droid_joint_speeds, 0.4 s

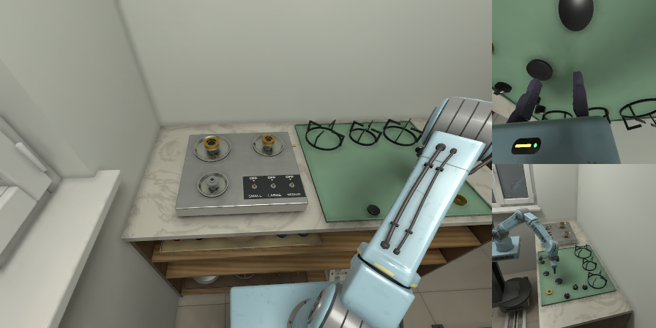R joints 40 50 -12 76 -7 65 -72, 485 -448 952, 0 1 -100, 0 100 1, 53. Torso joints 554. Base. Camera 20 180 1542, 68 -4 -73, -5 -100 0

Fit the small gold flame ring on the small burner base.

[0.39, 0.36, 0.03, -0.66, -0.13, 0.35, -0.38, 0.27, 0.000, 0.000, 0.000, 0.000]
